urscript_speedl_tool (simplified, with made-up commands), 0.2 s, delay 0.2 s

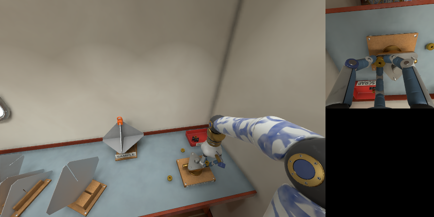R 225 567 382, 0 100 0, -92 0 40, 20, tips 0 -17 147, 15 9 146, -16 9 146. Base. Camera 669, 0 54 84, 100 0 0

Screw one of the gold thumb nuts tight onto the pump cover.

speedl(in_tool([0.003, 0.002, 0.000, -0.03, -0.02, 2.09]), a=5)
rq_move(246)
set_thumb([0.000, 0.000, 0.000])
set_index([0.000, 0.000, 0.000])
set_middle([0.000, 0.000, 0.000])
set_base([0.000, 0.000, 0.00])
